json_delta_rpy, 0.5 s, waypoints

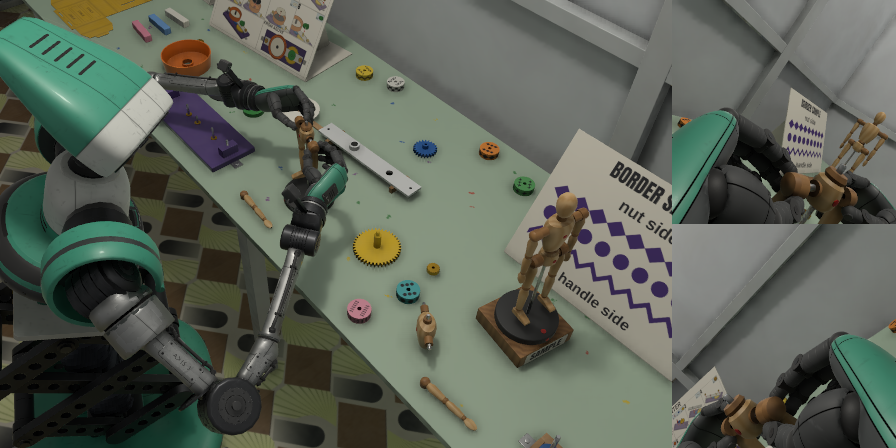R 546 29 185, -3 100 -2, 97 4 23, 12, tips 14 31 125, 21 61 125, 4 55 125, -13 52 121, -27 54 109. L 541 132 185, 11 -99 -13, -95 -7 -32, 12, tips 14 -32 124, 20 -62 125, 5 -56 125, -12 -54 121, -28 -56 109. Base. Camera 255 -995 1126, 21 64 -74, 95 -31 0

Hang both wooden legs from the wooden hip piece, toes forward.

{"right": {"position": {"x": 0.4, "y": 3.6, "z": -0.4}, "grip": 0.00, "thumb": {"thumb_x": 0.8, "thumb_y": 21.2, "thumb_z": -7.0}, "index": {"index_x": -0.7, "index_y": -14.7, "index_z": -5.7}, "middle": {"middle_x": 0.4, "middle_y": -4.8, "middle_z": -2.4}, "ring": {"ring_x": 0.7, "ring_y": -3.6, "ring_z": -1.6}, "little": {"little_x": 0.1, "little_y": 0.8, "little_z": 0.0}}, "left": {"position": {"x": -0.2, "y": -5.6, "z": 3.3}, "rotation": {"roll": 3.1, "pitch": 0.4, "yaw": 3.1}, "grip": 0.00, "thumb": {"thumb_x": 2.2, "thumb_y": -16.6, "thumb_z": -5.2}, "index": {"index_x": 0.1, "index_y": 11.2, "index_z": -3.8}, "middle": {"middle_x": 0.2, "middle_y": 4.5, "middle_z": -2.3}}, "base": {"forward": 0.0, "left": -0.1, "turn_left": 0.0}}
